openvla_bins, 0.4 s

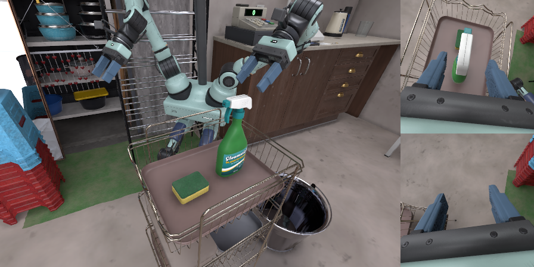R -346 -205 677, -52 86 -4, -72 -41 56, 70. L 136 -139 513, -61 79 6, -56 -48 68, 66. Camera 1133, 4 -83 -56

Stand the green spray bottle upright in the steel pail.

128 128 128 128 128 128 190 110 159 132 128 129 129 154
